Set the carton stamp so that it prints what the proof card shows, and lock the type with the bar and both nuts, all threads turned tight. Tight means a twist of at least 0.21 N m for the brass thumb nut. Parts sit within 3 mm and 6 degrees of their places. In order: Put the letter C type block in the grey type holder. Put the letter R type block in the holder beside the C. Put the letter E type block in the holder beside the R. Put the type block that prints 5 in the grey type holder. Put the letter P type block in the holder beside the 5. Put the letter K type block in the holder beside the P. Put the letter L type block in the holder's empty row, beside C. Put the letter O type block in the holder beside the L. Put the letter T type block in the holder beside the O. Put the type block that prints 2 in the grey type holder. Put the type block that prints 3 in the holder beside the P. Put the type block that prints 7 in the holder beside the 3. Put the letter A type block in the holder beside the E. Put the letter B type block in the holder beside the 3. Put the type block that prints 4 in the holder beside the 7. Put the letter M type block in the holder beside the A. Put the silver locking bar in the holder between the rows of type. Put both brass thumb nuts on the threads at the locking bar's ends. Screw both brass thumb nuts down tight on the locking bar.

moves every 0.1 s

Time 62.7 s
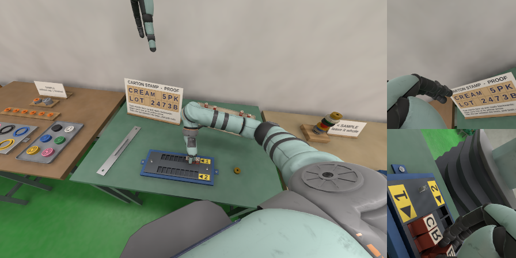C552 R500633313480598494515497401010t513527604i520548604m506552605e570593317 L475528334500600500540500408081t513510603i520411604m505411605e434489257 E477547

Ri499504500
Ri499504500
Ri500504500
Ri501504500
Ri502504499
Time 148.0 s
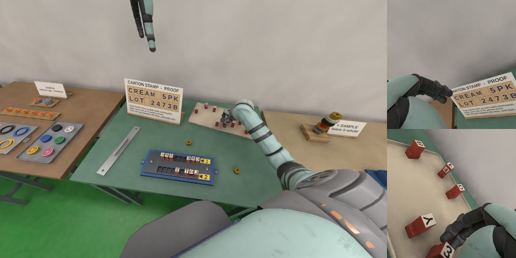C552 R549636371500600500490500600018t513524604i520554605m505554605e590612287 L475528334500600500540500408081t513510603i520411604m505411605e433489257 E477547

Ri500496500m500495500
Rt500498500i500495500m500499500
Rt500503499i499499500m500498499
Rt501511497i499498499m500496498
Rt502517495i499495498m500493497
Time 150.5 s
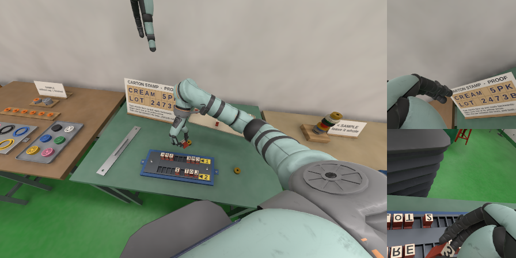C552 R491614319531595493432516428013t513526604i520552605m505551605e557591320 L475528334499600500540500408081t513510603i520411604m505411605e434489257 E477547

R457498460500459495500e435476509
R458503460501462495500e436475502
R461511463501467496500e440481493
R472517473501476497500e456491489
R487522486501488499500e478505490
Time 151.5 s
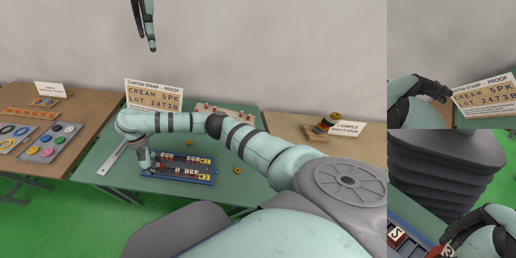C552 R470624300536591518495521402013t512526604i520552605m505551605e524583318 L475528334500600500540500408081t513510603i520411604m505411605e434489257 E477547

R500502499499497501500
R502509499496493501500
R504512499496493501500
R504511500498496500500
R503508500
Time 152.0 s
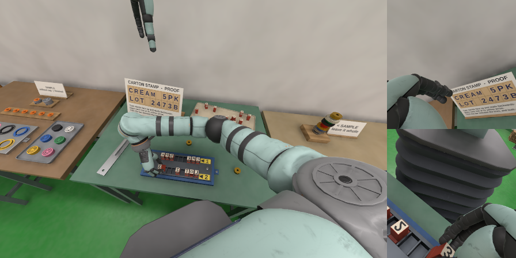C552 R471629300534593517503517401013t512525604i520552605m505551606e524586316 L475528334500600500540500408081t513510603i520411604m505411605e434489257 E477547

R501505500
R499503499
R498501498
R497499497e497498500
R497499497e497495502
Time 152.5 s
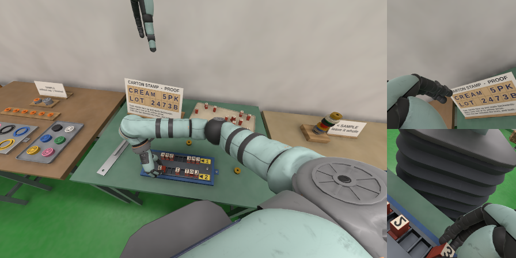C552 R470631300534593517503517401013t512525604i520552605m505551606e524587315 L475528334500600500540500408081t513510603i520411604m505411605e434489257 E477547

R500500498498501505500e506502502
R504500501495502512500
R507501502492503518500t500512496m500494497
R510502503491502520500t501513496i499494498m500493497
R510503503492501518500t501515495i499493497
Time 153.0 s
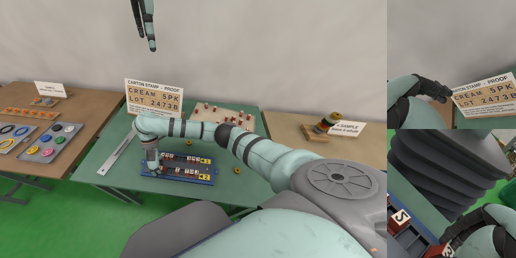C552 R472632301512599506497506400013t512526604i520552605m505551606e535595315 L475528334500600500540500408081t513510603i520411604m505411605e434489257 E477547

R507504503493501514500m500492496
R503504502495501509500t500510497i499495498m500494497
R501502500
Rm499495498
Ri499495499
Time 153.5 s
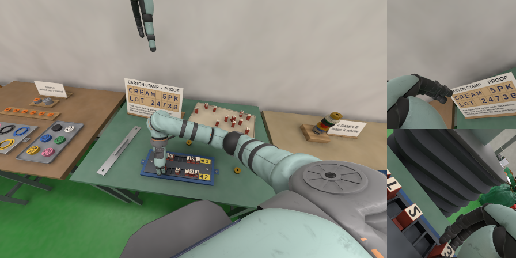C552 R473634302497600498496498400013t512525604i520552605m506551605e542601312 L475528334500600500540500408081t513510603i520411604m505411605e434489257 E477547

R500499499
hold
hold
hold
R500499499
hold
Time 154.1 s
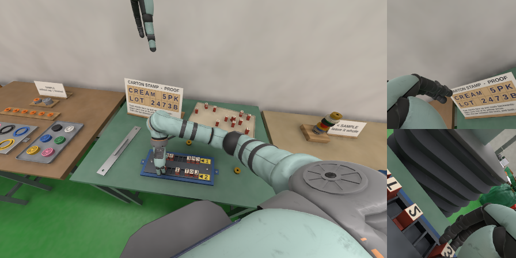C552 R473634302497600498496498400013t512526604i520552605m505551605e542601312 L475528334500600500540500408081t513510603i520411604m505411605e434489257 E477547

hold
Re497506494
Re494513487
Re492515484
Re492513485
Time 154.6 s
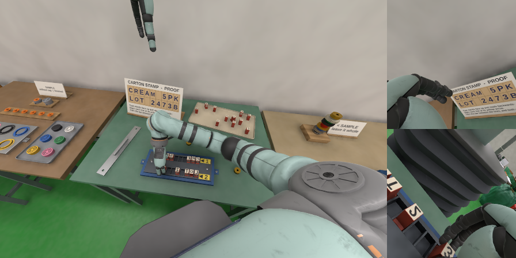C552 R473634302497600498496498400013t512526604i520552605m505551605e540605307 L475528334500600500540500408081t513510603i520411604m505411605e434489257 E477547

R500499499
Rt501511497
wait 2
Rt500505499i499497499m500497499
Rt499500500i500499500m500499500
Rt500499500i500501500m500501500
Rt500499500i500502500m500502500
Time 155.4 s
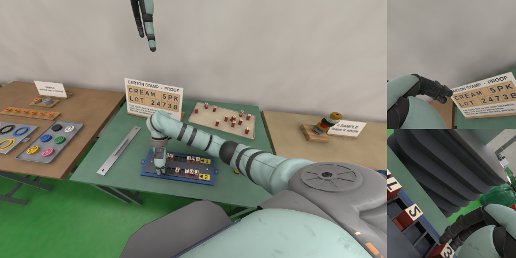C552 R473634302497600499496498400017t512524604i520553605m505553605e539607305 L475528334500600500540500408081t513510603i520411604m505411605e434489257 E477547

Rt500498500i500503500m500503500
Rt500497500i500503500m500503500
Rt500496500i500505500m500505500
Rt500498500
hold
hold
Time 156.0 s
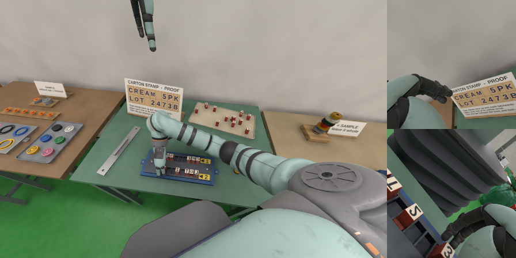C552 R473635302497600499496498400025t512520604i520559605m505558605e539607305 L475528334500600500540500408081t513510603i520411604m505411605e434489257 E477547

R501492499
R500479500
R502473511500509500500
R505475531500525501500
R509481545501537502500
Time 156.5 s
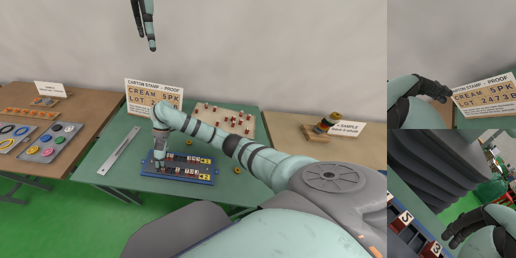C552 R474626306497600499485499401026t512520604i520559605m505558606e543603311 L475528334500600500540500408081t513510603i520411604m505411605e434489257 E477547

R513487549501542502500
R516492548501544502500
R518494544502545501500e523511490
R519495540503545501500e521513487
R520496537503545501500e518512486
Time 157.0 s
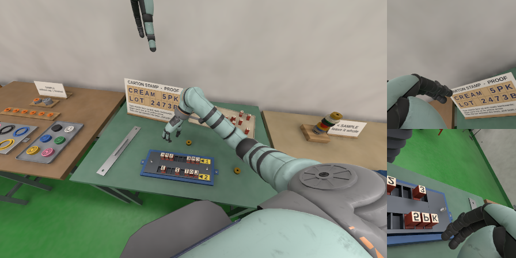C552 R482621334495600505413499450026t512520604i520559605m505558605e556607307 L475528334500600500540500408081t513510603i520411604m505411605e433489257 E477547

R521496535503545500500e516511487
R522496534503545500500e513510488
R523497532503545499500e509509488
R524496529503546499500e506507490
R525496527503546498500e502506492
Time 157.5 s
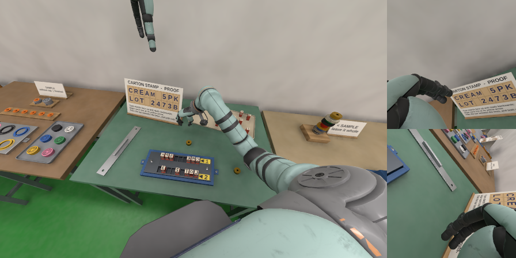C552 R495619353503599510405499533026t512520604i520559605m505558605e563612301 L475528334500600500540500408081t513510603i520411604m505411605e433489257 E477547

R527497526503545498500e497506494
R528497525503545497500e492504496
R530497523502545497500e486503498
R531496522502545497500
R532496520501545497500
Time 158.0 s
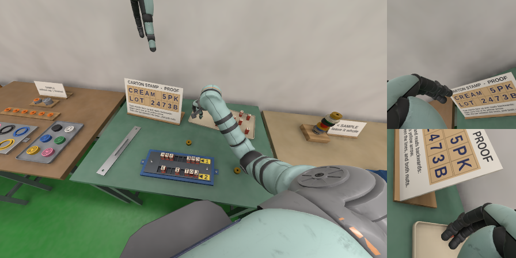C552 R512618368514599506462500593026t512520604i520559605m505558605e558614299 L475528334500600500540500408081t513510603i520411604m505411605e433489257 E477547

R535497519501546496500
R537497518500546496500
R539497516500545496500
R541498514499545496500e478486513
R544498512499545496500e482482517
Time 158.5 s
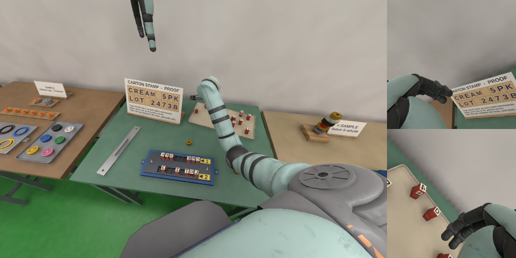C552 R533617378517598490546501589026t512520604i520559605m505558605e545610303 L475528334500600500540500408081t513510603i520411604m505411605e434489257 E477547

R549498510499545496500e486479519
R552501508499544497500e490478520
R553505504498541498500
R544511501498531498500
R526517499499517498500
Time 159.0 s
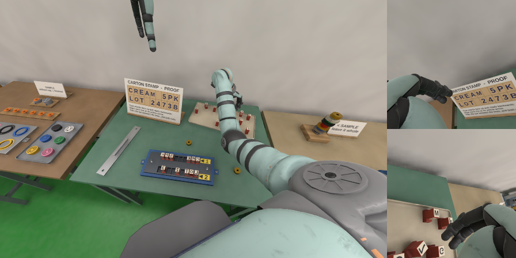C552 R560620382507597477595501532026t512520604i520559605m505558606e541599313 L475528334500600500540500408081t513510603i520411604m505411605e434489257 E477547

R512516498500506499500
R504507497
R499500498500500499500
hold
hold
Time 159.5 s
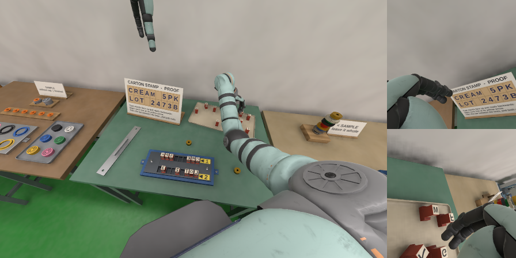C552 R563625382507597476596500527026t512520604i520559605m505558605e543600313 L475528334500600500540500408081t513510603i520411604m505411605e433489257 E477547

R500504499
R500510500501501500500
R500514500
R499517499501501500500
R499516498
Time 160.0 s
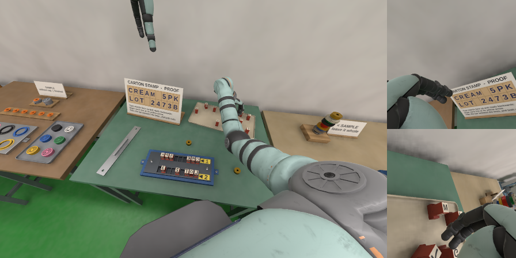C552 R563632382506597477597500525026t512520604i520559605m505558605e544601312 L475528334500600500540500408081t513510603i520411604m505411605e433489257 E477547

R500513497
R500507498
hold
hold
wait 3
R499497498
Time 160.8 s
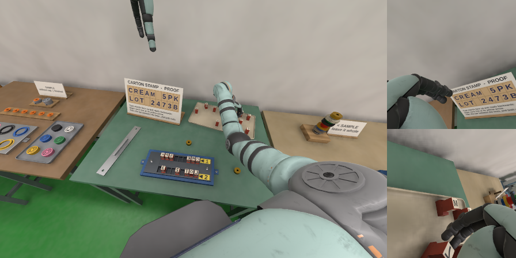C552 R563636382506597477597500525026t512520604i520559605m505558605e545602312 L475528334500600500540500408081t513510603i520411604m505411605e433489257 E477547

hold
hold
hold
Rt501506500i500494500m500495500
hold
Rt500506500i500494500m500494500
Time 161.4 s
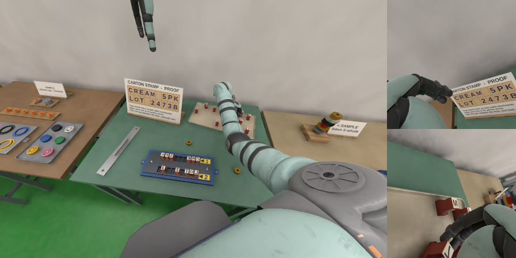C552 R563636382506597477597500525017t513525605i520554606m505554606e545602311 L475528334500600500540500408081t513510603i520411604m505411605e433489257 E477547

Rt500505500i500494500m500494500
Rt500501500i499498500m500499500
R500498498t501507498i499497499m500497498
Rt501514496i499495498m500495497
Rt502517494i499492497m500493496
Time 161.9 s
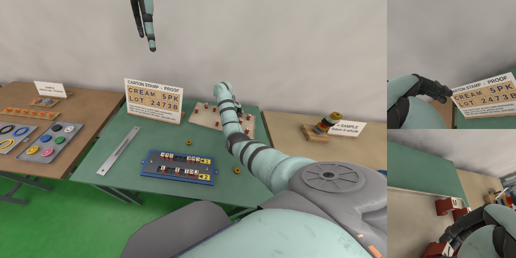C552 R563636382506597477597500525013t513526605i520552606m505552605e545602311 L475528334500600500540500408081t513510603i520411604m505411605e433489257 E477547

R499491499
R499478499t502517494i498491497m500491497
R491468500499493500500
R475464502498482500500e493496502
R459468504497471500500
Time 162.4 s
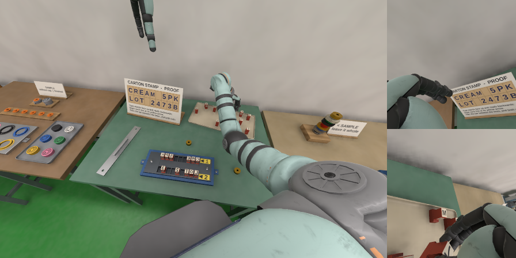C552 R556623383510597477590501543013t513527604i520552605m506552606e542601312 L475528334500600500540500408081t513510603i520411604m505411605e433489257 E477547

R446479504496462500500
R440488501496457500500
R440492497496455499500e501507494
R444494494496455498500e506507495
R448495490496455498500e508506496
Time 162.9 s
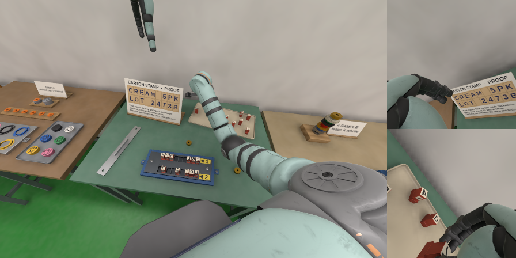C552 R526617383530594486530504595013t513527604i520552605m506552606e541604309 L475528334500600500540500408081t513510603i520411604m505411605e434489257 E477547

R450496486496455498500
R453496483497455498500
R456496479498454497500
R458496475498454496500e515503500
R461496472499455497500
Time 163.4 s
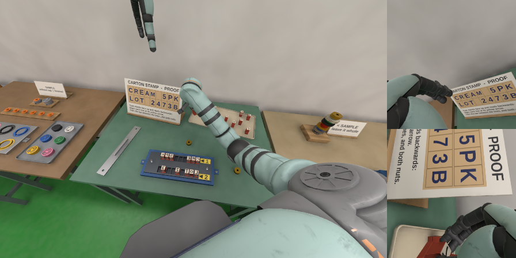C552 R502615373538591514448509585013t513527604i520552605m506552606e547607307 L475528334500600500540500408081t513510603i520411604m505411605e434489257 E477547

R465497469499455497500
R469497466500455496500
R472497463501455497500
R475497460502455498500
R479497457502455498500
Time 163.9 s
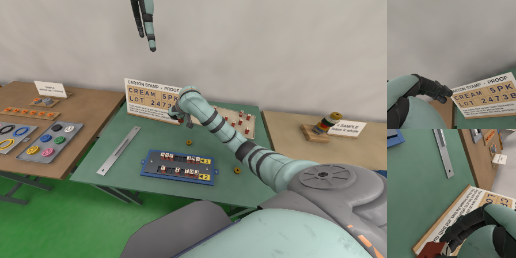C552 R485614354520588543402513517013t513527604i520552605m506552606e555608306 L475528334500600500540500408081t513510603i520411604m505411605e434489257 E477547

R483498455502454498500
R486498453503454498500
R490499450503455499500e511502497
R493499448503455500500e509503495
R496500446503455500500e509502496
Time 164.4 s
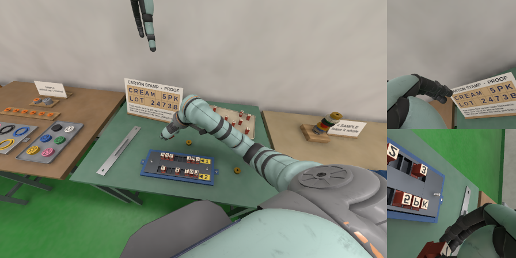C552 R478614328480584550423518439013t513527604i520552605m506552606e562609305 L475528334500600500540500408081t513510603i520411604m505411605e434489257 E477547

R500501442503455501500e509502496
R504505441503457502500e509504494
R507511444502461502500e508507491
R507517456501471501500e506510486
R504523474500484500500
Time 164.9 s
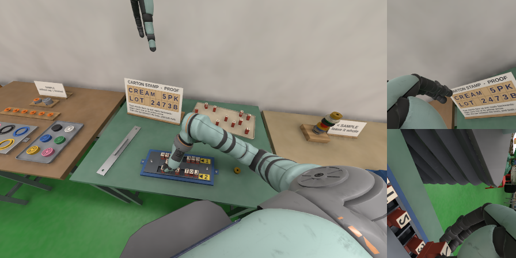C552 R480620300449581530477521405013t513527604i520552605m506552606e566613300 L475528334500600500540500408081t513510603i520411604m505411605e434489257 E477547

R502520489500494500500
R501510496500498500500
hold
hold
Ri500492498m498491496
hold
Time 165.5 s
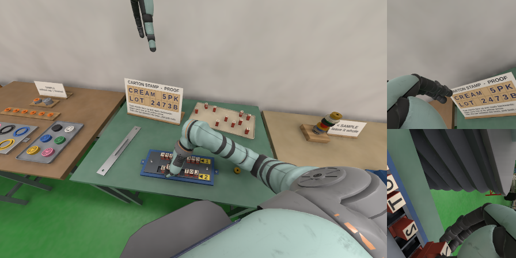C552 R480625299448581528480521404013t513527604i520552606m506552606e567615296 L475528334500600500540500408081t513510603i520411604m505411605e434489257 E477547

hold
hold
hold
R499506499499497501500
R498513499499495502500
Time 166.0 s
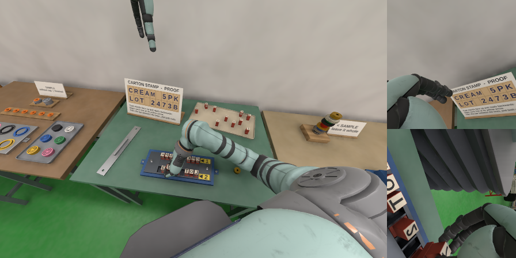C552 R480626299447581527482520404013t513527604i521552606m504552605e567616295 L475528334500600500540500408081t513510603i520411604m505411605e434489257 E477547

R498513500
R499510501500499500500
R499506500
R500503499
R501501497e499503495
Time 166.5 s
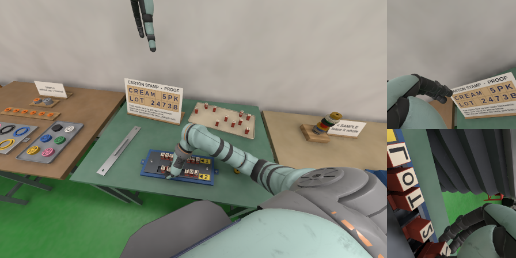C552 R479631299446580525485520403013t513527604i521552606m504552605e568618292 L475528334500600500540500408081t513510603i520411604m505411605e434489257 E477547

R502500496501500500500
R502500496t501516494m500492496
R502500497499500499500
R499500499494498493500
R495500502489497487500
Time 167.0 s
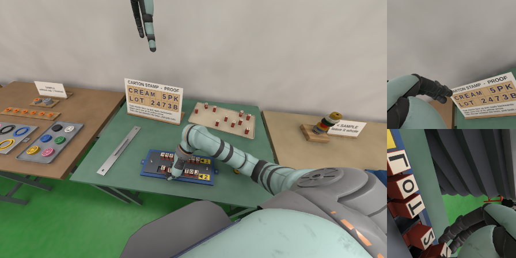C552 R480632298447581524485519403013t512526604i521551606m504552605e567617294 L475528334500600500540500408081t513510603i520411604m505411605e433489257 E477547

R493501504487498484500
R492502505486498483500
R493502504488499486500
R495502503492499491500
R497501500496500495500
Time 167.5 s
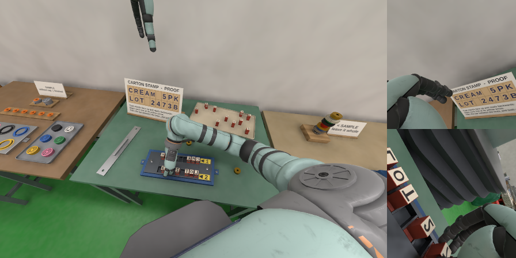C552 R478634300472596501492498400013t512526604i521551606m504551605e558607307 L475528334500600500540500408081t513510603i520411604m505411605e434489257 E477547

R499501499
hold
Rt502517495m500493498
hold
hold
Rt501513496i499495498m500495498
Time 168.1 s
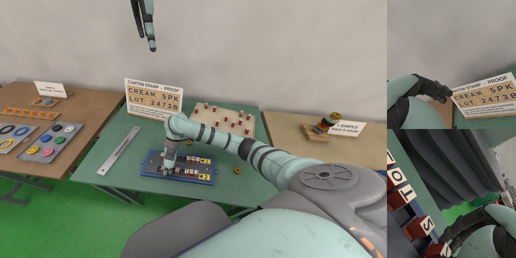C552 R478634301474597500491497400013t513526604i521551606m505551605e557606308 L475528334500600500540500408081t513510603i520411604m505411605e433489257 E477547

Rt500504499i500498499m500498499
Rt500499500i500501500m500501500
Rt500499500i500501500m500502500
Rt500499500i500502500m500502500
Rt500498500i500503500m500503500
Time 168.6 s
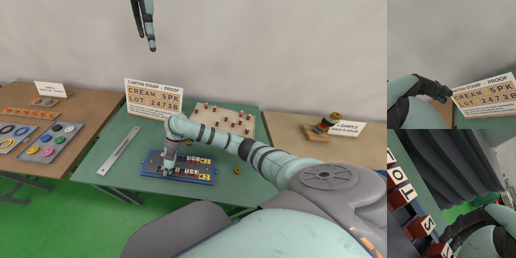C552 R478634301474597500491497400017t512523605i521553605m505553605e557606308 L475528334500600500540500408081t513510603i520411604m505411605e434489257 E477547

Rt500495500i500507500m500505500
Ri499506500
Rt500498500i499503500m500503500
R500499499
R500497499
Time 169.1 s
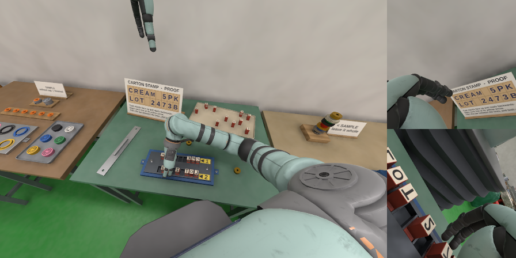C552 R478634301474597500491497400027t512519605i520559605m505558605e557607308 L475528334500600500540500408081t513510603i520411604m505411605e434489257 E477547

R500486499m501501500e499496504
R503474501500503500500e503491508
R517471512500517499500e524490507
R532475524500531498500e544492500
R540483530499540497500e553496490
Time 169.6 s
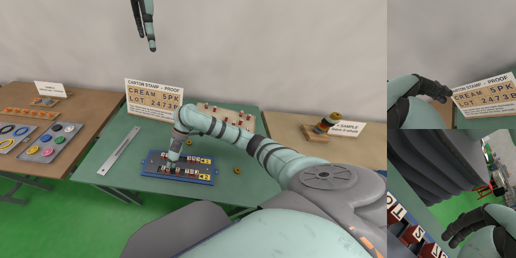C552 R483625305475597505474498404027t512519605i520559605m506559605e567603310 L475528334500600500540500408081t513510603i520411604m505411605e434489257 E477547

R542490532498544497500e553498483
R541494531498545497500e549498479
R538495530498546497500e543498477
R535495528497546497500e536497477
R533495527497545498500e530497478
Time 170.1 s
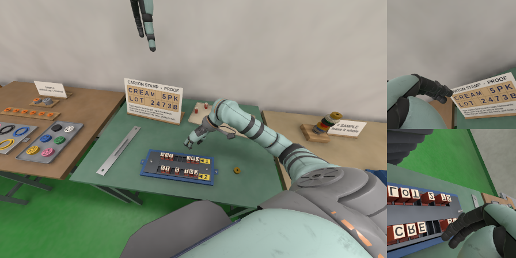C552 R507620324492598515407498464027t512519605i520559605m506559605e592601299 L475528334500600500540500408081t513510603i520411604m505411605e433489257 E477547

R533496527497545499500e525497479
R533497526497545499500e520497481
R533496526497545500500e516497485
R533496527497546500500e512498488
R534497527497546501500e507499491
